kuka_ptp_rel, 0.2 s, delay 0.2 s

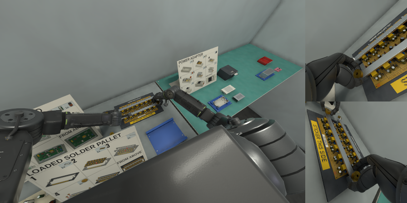R joints 12 36 -24 91 48 -53 -19, 502 -240 844, -1 -2 -100, 82 57 -2, 34, tips 13 16 104, 20 63 106, 5 63 105, -8 34 55, -18 33 49. L joints 77 17 -127 94 29 -62 118, 493 60 848, -1 1 -100, -99 -12 1, 19, tips 12 -23 104, 20 -55 105, 5 -55 105, -8 -34 49, -18 -33 44. Torso joints 840. Base. Camera 120 -29 1499, 52 -23 -83, -40 -92 0

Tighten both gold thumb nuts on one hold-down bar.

R: PTP_REL {A1 4.46, A2 -1.52, A3 -2.36, A4 -5.86, A5 3.89, A6 -6.23, A7 -12.05}
R: GRIP(33.9)
L: PTP_REL {A1 4.45, A2 -1.36, A3 -6.37, A4 -5.28, A5 2.59, A6 21.28, A7 -16.03}
L: GRIP(4.4)
L: SET_ring({ring_x -0.9, ring_y -0.9, ring_z -0.7})
